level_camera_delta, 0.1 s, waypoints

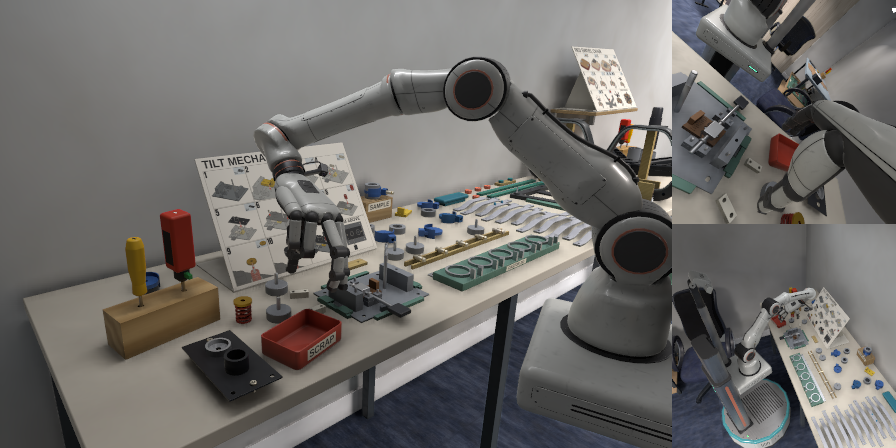R -40 381 860, -7 97 -22, 61 -13 -78, 133, tips 21 -10 176, 33 144 178, 8 145 178, -14 57 94, -30 56 85. Base. Camera 476, 0 31 95, 100 -1 0

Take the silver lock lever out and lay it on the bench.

R511503499502489500469t500518500i500484500m500483500r500499499l500500500 B501500500
